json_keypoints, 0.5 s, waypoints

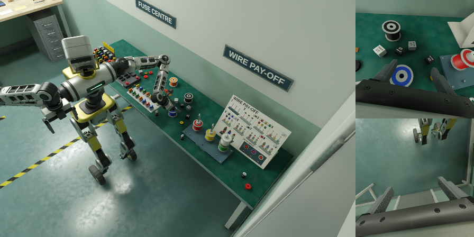R 295 -274 437, 0 0 -100, 0 100 0, 110. L 365 422 100, 24 66 -71, 94 -34 0, 84. Base. Camera 1131 -407 1315, -43 48 -77, 71 71 4
{"right": {"points": [295.1, -273.5, 557.1, 295.2, -338.6, 437.2, 295.4, -208.6, 437.1]}, "left": {"points": [335.4, 342.4, 185.2, 413.3, 404.4, 100.5, 315.8, 439.6, 100.1]}, "base": [0.0, 0.0, 0.000]}

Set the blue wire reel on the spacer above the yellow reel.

{"right": {"points": [296.3, -273.7, 556.7, 296.4, -338.7, 436.7, 296.5, -208.7, 436.7]}, "left": {"points": [336.0, 342.2, 185.1, 414.1, 404.1, 100.3, 316.1, 439.6, 100.0]}, "base": [-35.9, 0.0, 0.001]}
